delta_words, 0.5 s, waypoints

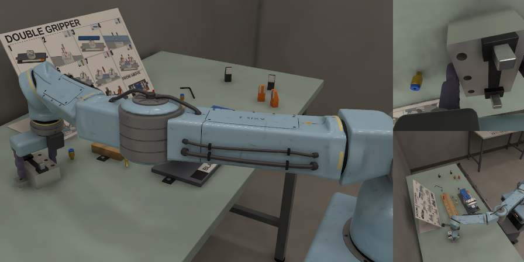R -323 521 858, -9 99 10, -72 0 -69, 62. Base. Camera 549, 1 45 89, 100 -2 0

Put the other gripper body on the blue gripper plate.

R tipaway 0 close 14
